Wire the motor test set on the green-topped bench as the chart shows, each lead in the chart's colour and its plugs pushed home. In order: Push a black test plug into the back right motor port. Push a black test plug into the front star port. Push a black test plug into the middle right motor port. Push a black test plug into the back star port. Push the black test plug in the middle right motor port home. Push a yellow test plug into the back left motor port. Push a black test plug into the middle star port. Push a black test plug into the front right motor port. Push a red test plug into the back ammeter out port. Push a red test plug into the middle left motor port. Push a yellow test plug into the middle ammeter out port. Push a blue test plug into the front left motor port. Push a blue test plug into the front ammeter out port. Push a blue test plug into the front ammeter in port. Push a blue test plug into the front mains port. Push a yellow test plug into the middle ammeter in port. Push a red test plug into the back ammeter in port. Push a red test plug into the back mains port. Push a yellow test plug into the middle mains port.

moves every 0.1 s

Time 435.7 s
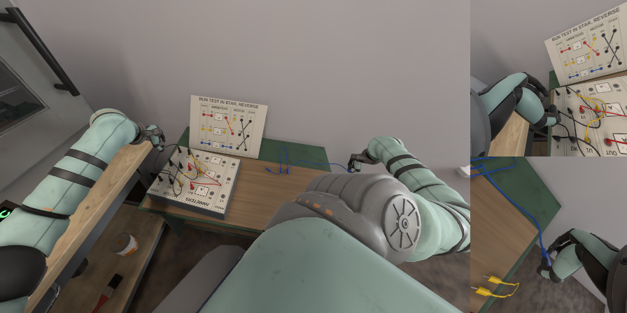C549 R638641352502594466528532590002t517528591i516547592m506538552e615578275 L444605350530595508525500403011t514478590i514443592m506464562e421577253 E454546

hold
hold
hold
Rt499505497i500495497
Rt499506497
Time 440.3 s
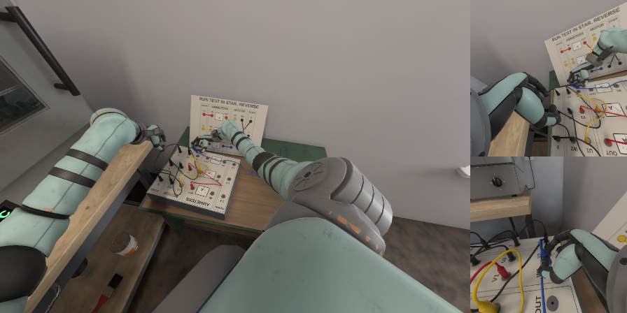C549 R460647382453564439423504564002t515528590i518547592m506538552e532604331 L444605350530595508525500403011t514478590i514443592m506464562e421577252 E454546

R499503497489500498500
hold
hold
hold
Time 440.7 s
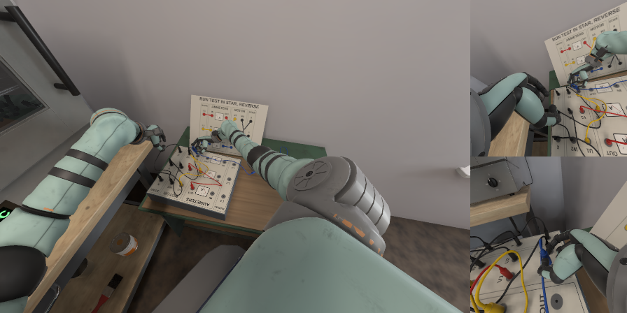C549 R460649382454558433423512563002t515528590i518547592m506538552e529601333 L444605350530595507525500403011t514478590i514443592m506464562e422577252 E454546

hold
hold
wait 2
R501497498
hold
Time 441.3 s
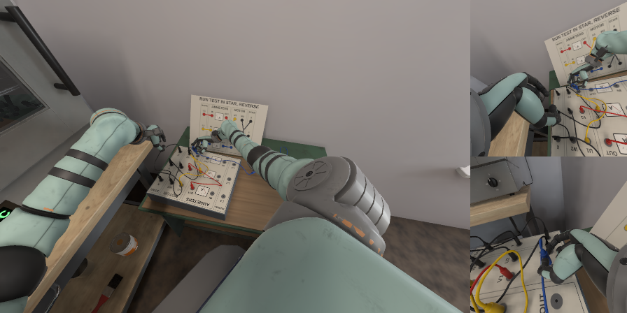C549 R460649382454559433423512563002t515528590i518547592m506538552e529601333 L444605350530595507525500403011t514478590i514443592m506464562e422577252 E454546

hold
hold
R501498498498508503500
R502498499496516506500
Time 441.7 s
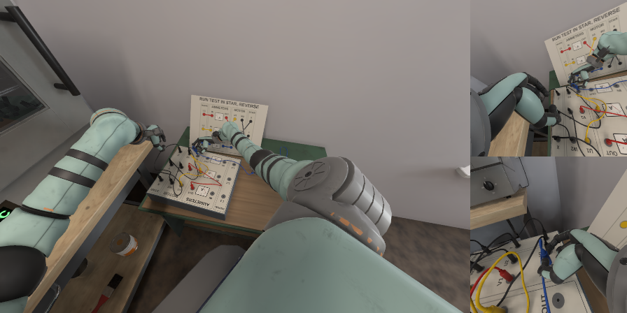C549 R461648382447556436428511569002t515528590i518547592m506538552e531603332 L444605350530595507525500403011t514478590i514443592m506464562e422577252 E454546

R503498499496517507500
R503499498497515507500
R502498498498509505500
hold
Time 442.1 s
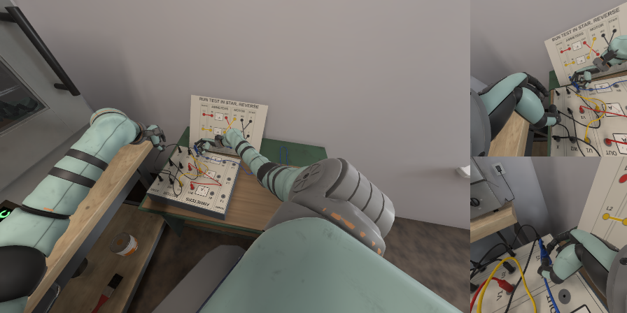C549 R461648382433549444441509580002t515528590i518547592m506538552e537611325 L444605350530595508525500403011t514478590i514443592m506464562e421577252 E454546

hold
hold
R499499499
R498500499499500501500
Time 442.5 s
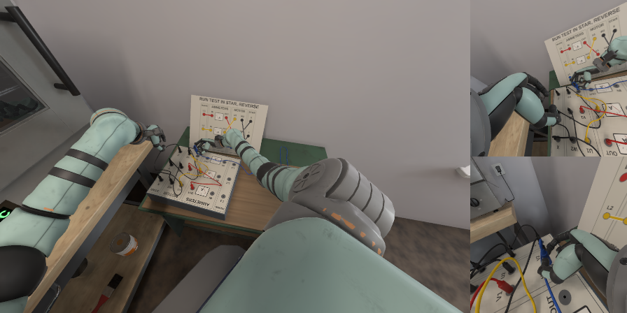C549 R460649383432548444441509580002t515528590i518547592m506538552e537611325 L444605350530595507525500403011t514478590i514443592m506464562e422577252 E454546

R499502498
R500503498
R500503498
R500502499
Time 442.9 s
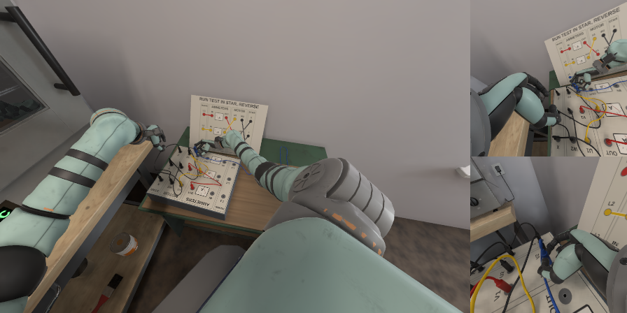C549 R460651382432547444441509580002t515528590i518547592m506538552e536611325 L444605350530595508525500403011t514478590i514443592m506464562e422577252 E454546

R500501499
R500499498
hold
hold
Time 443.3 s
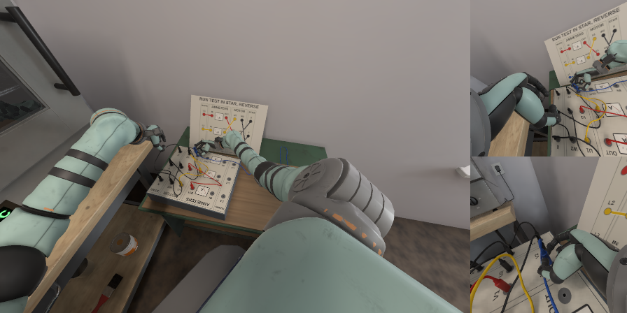C549 R460651383432547444441509580001t516528590i518547592m506538552e535611325 L444605350530595508525500403011t514478590i514443592m506464562e422577252 E454546

R500500498
R501502498t501515492i500485490m500500501
R501503498t502518490i501483488
R501504498
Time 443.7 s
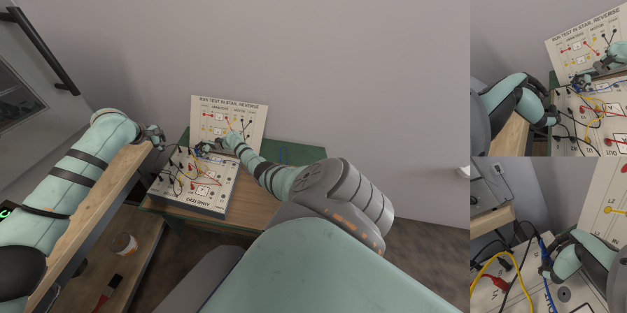C549 R460652383432547444441509580001t514529590i516548592m506538553e535610326 L444605350530595508525500403011t514478590i514443592m506464562e422577253 E454546

R501503498t503518490i503482487
R502504498500500499500
hold
R502503498
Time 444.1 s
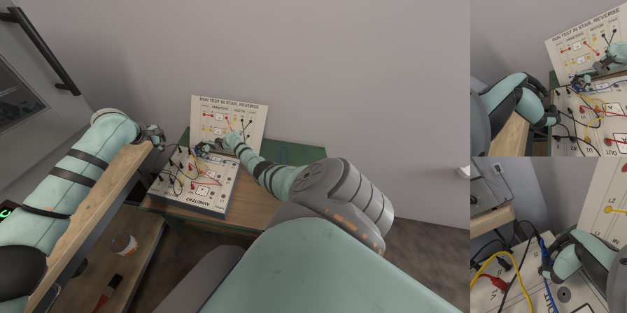C549 R460653383432547444441509580001t515529590i516548592m506538553e534610326 L444605350530595508525500403011t514478590i514443592m506464562e422577253 E454546

hold
hold
R501502498
R501500498t501512494i502488492m500499502
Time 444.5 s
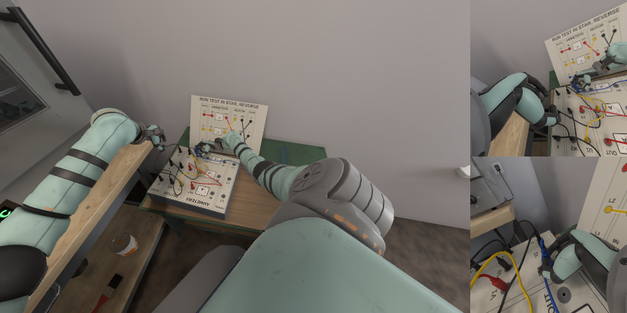C549 R460653383432547444441509580001t515529590i516548592m506538553e534610326 L444605350530595508525500403011t514478590i514443592m506464562e422577253 E454546

R501499498t500502499i500499498m500498506
R501497498t500497500i499506499m500500507
R501494498t500496501m499501506
R500491497t500496501i499506500m499501504
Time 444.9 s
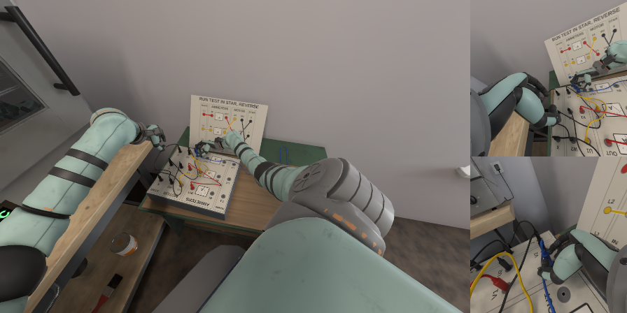C549 R460651382432548444441510580006t514526590i515553591m505537561e535611325 L444605350530595507525500403011t514478590i514443592m506464562e422577252 E454546

R500489497t500498501i499502500
R501488497
R501490498i500499500
R501493498
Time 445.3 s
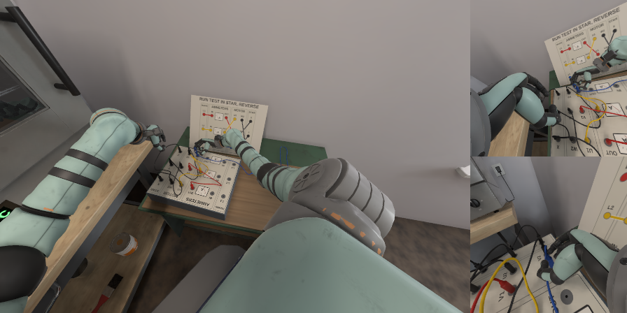C549 R460648382432548444441510580008t514525591i515554591m505537562e538611324 L444605350530595508525500403011t514478590i514443592m506464562e422577252 E454546

Rt500501500
R500497498
hold
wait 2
R500500499t500502500i500497500
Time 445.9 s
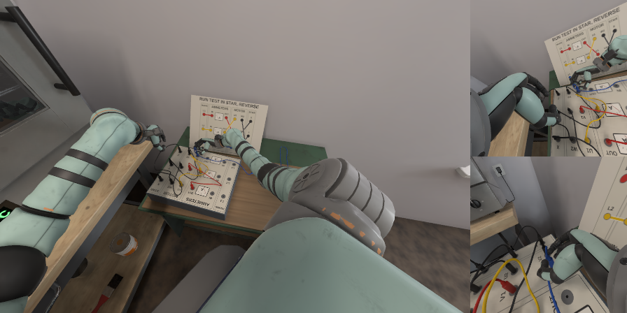C549 R460647382432548444441509580007t515526591i515554592m505537562e538612324 L444605350530595508525500403011t514478590i514443592m506464562e422577252 E454546

R500501500t500504500i500495500
Ri501495500
Ri500496500
R500499498t500502500i500497500
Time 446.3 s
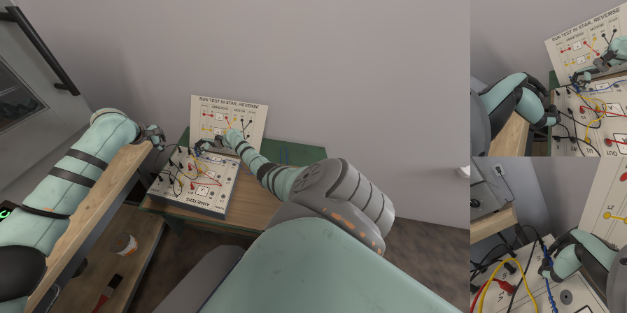C549 R460648382432547444441510580001t515529591i515549592m505537562e537611324 L444605350530595507525500403011t514478590i514443592m506464562e422577252 E454546

Rt500500499i500499500
R500500499t500503497i501494497
R500502499t501507496i502490495m500500497
R499502498t501506497i502492496
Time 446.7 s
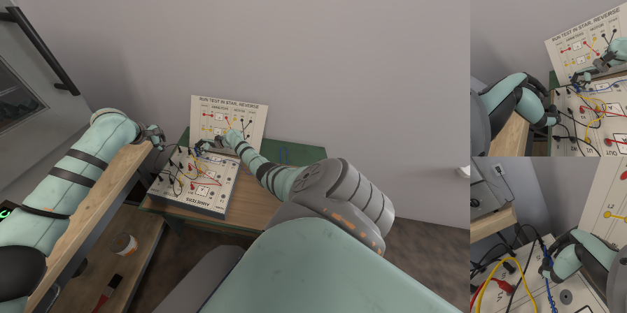C549 R460649382432547444441509580000t515529590i516547591m505537561e537611325 L444605350530595508525500403011t514478590i514443592m506464562e422577252 E454546

R500503497t501507497i502492496
R500504497t500508496i501492496m501500497
R500505497t500508496
R500506497t500509496m500500497
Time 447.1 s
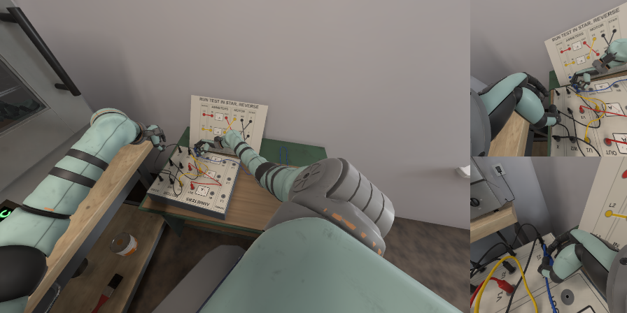C549 R460650382432547444441509580000t516530589i516546591m506537557e536611325 L444605350530595508525500403011t514478590i514443592m506464562e422577253 E454546

R500507498i501492496m500500497
R500507498
Rm500500498
R500503497
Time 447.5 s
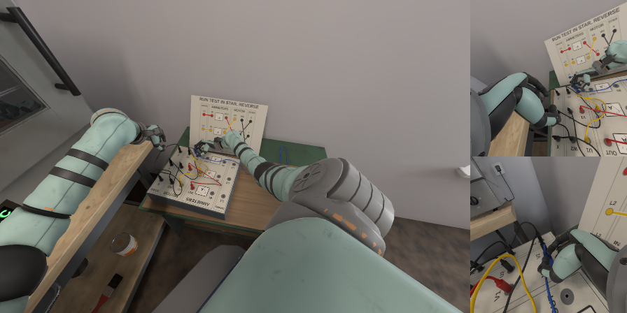C549 R459651383432548444441509580000t517530589i517546591m505537555e535611325 L444605351530595508525500403011t514478590i514443592m506464562e422577253 E454546

hold
Rt499508497m500501499
hold
R500499499500500500500
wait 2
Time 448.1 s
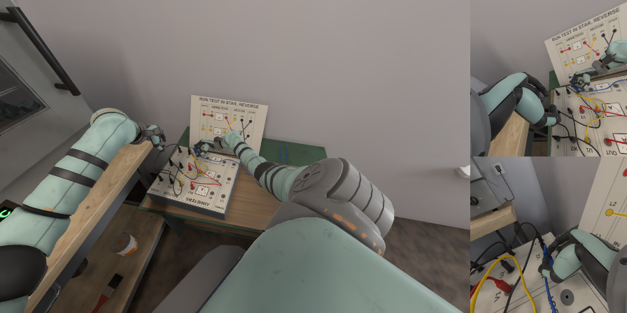C549 R459651383432548444441509580000t516530589i517545591m505538553e535611325 L444605350530595508525500403011t514478590i514443592m506464562e422577253 E454546

hold
R500498499
hold
hold
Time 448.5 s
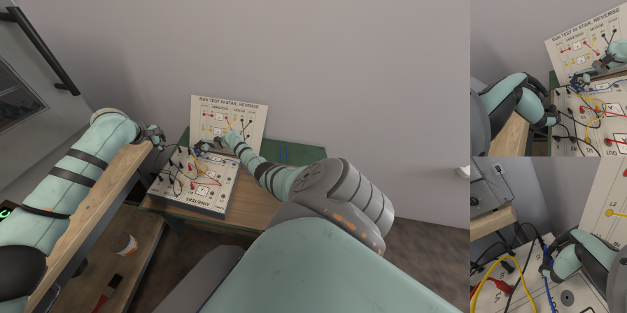C549 R459650382432548444441509580000t515531589i517545591m505538553e535611325 L444605350530595508525500403011t514478590i514443592m506464562e422577253 E454546

hold
R500498499
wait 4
R500500498t501507497
R501503497t500502499i500500498m500499503
R501505496t499495501i498508500m500500505
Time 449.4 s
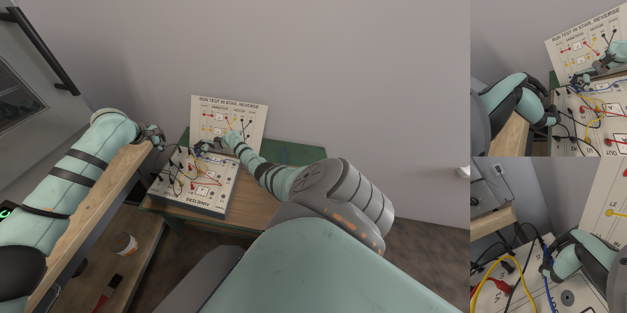C549 R459651382432548444441509580000t516531589i517545591m505538554e535611325 L444605350530595508525500403011t514478590i514443592m506464562e422577253 E454546

Rt499491503i498511501m500498507
Rt499490503i498511502m500499507
Rt499493501i499507501
Rt499495500i499502500
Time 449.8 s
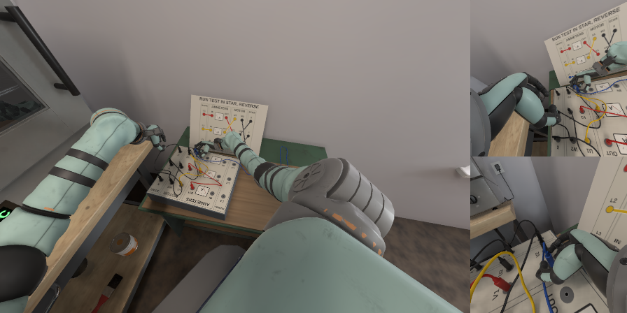C549 R460652382432548444441509580012t515522591i515557592m505536562e535611324 L444605350530595507525500403011t514478590i514443592m506464562e422577252 E454546

hold
Ri500499500
Rt499500500
hold
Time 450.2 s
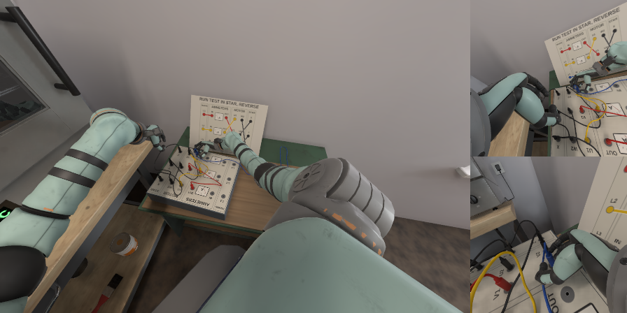C549 R459652382432548444441509580014t514520591i514557592m505536562e535611324 L444605350530595508525500403011t514478590i514443592m506464562e422577252 E454546

Rt499501500
R503494501
R510486506t500501500
R518475508502499498500
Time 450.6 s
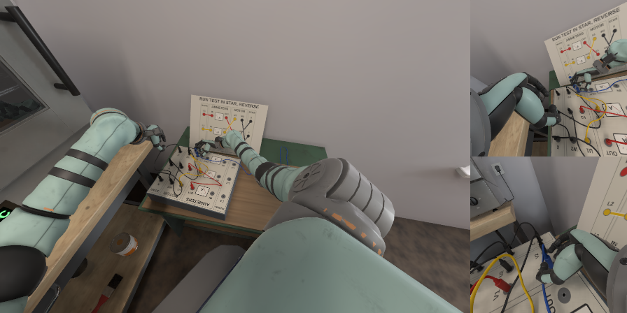C549 R461650383432548444441509580013t513521591i514557592m505536563e537611325 L444605350530595507525500403011t514478590i514443592m506464562e422577252 E454546

R524464505505498494500t501501500
R529465499509497489500
R535478491514495484500
R538489485517494482500
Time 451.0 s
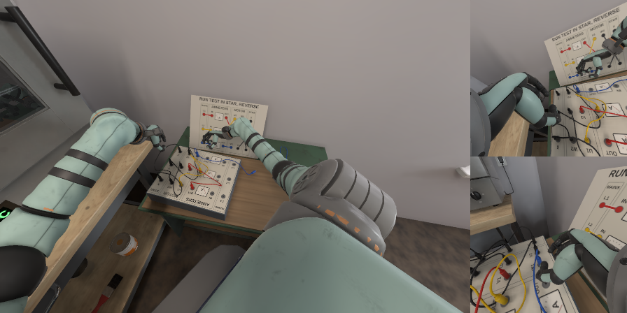C549 R475638383444566450439508579012t514522591i514557592m505536563e553609325 L444605350530595507525500403011t514478590i514443592m506464562e421577252 E454546

R538494484517494481500
R538496484517494481500
R539496484517494482500e535492490
R539497484518494482500
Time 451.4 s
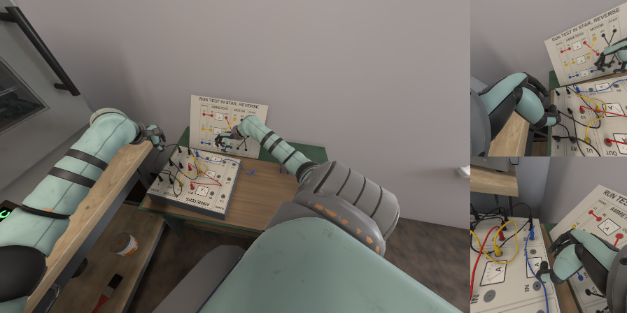C549 R492637377470590468434505575012t514522591i514557592m505536563e571606321 L444605350530595507525500403011t514478590i514443592m506464562e421577252 E454546

R539497484518494481500
R539497484518494481500
R539498484519495482500e529493480
R539499483519495483500
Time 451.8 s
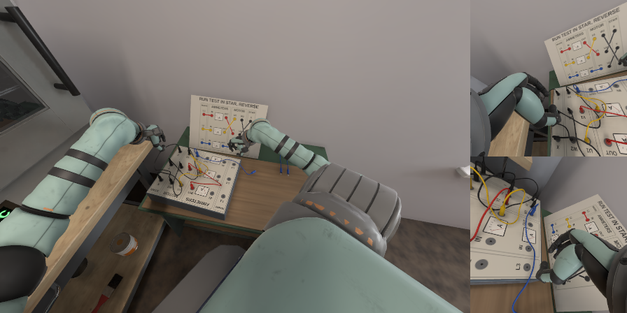C549 R511637372498600494430503571012t514522591i514557592m505536563e586602313 L444605350530595507525500403011t514478590i514443592m506464562e421577252 E454546

R540500483520495482500
R535509485519496483500
R525526489516497486500
R516538492513498489500
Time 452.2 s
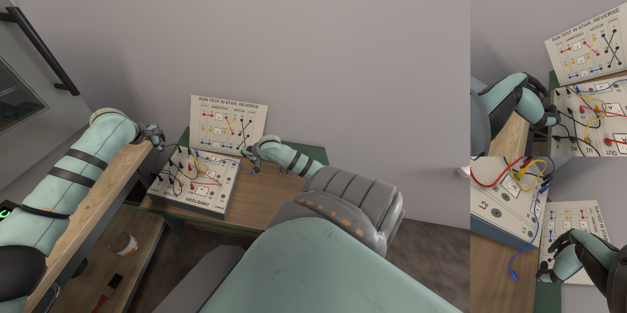C549 R526643367521595522426501567012t514522591i514557592m505536563e595602301 L444605350530595508525500403011t514478590i514443592m506464562e421577253 E454546

R509538494510498491500
R506532496507498493500
R504525497506499496500
R502516497504499498500
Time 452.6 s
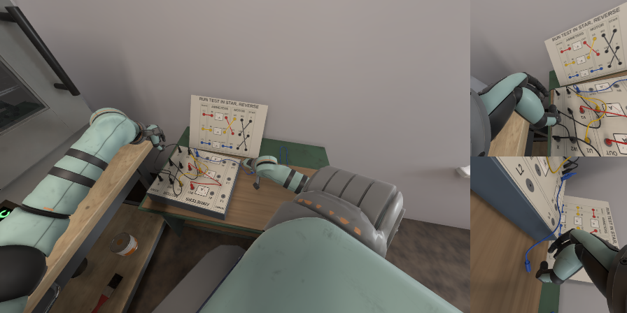C549 R529658366530589534424500565012t514522591i514557592m505536563e593608292 L444605350530595507525500403011t514478590i514443592m506464562e421577253 E454546

R501506497
hold
R500498499
hold
hold
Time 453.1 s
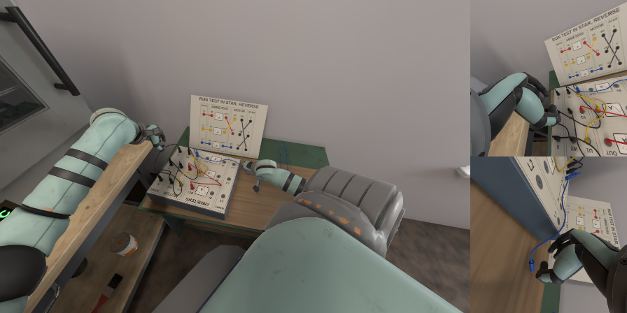C549 R529660365530588536424500565012t514522591i514557592m505536563e592609291 L444605350530595507525500403011t514478590i514443592m506464562e421577253 E454546

hold
R500499500
hold
hold
R504507504497501502500
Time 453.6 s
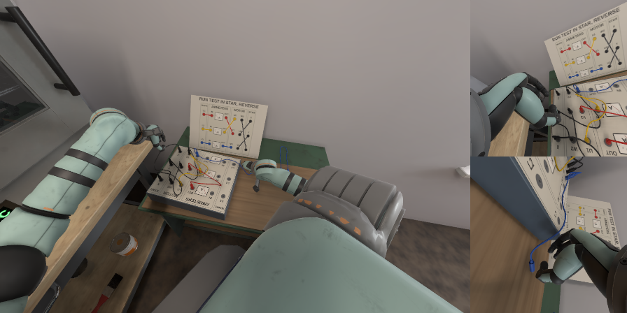C549 R529660366530589536424500565012t514522591i514557592m505536563e592609291 L444605350530595508525500403011t514478590i514443592m506464562e421577253 E454546

R509515508494501505500
R510518510494500506500
R510519509495500505500
R507516506497500502500
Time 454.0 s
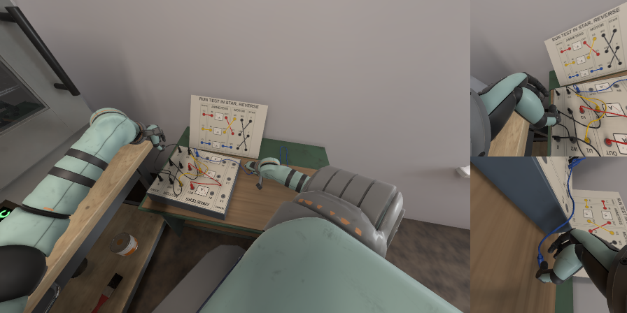C549 R533669370523593527424500565012t514522591i514557592m505536563e593606296 L444605350530595508525500403011t514478590i514443592m506464562e421577253 E454546

R504511503
R502505501
hold
hold
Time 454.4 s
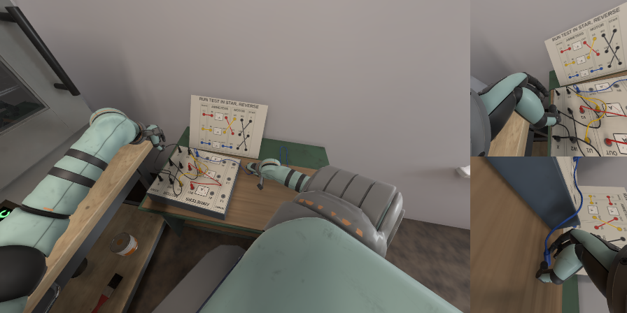C549 R534672371523594527424500565012t514522591i514557592m505536563e592607297 L444605350530595508525500403011t514478590i514443592m506464562e421577253 E454546

R500499498t500502500i500497500
R499501498t500505500i500495500
hold
Ri500495500
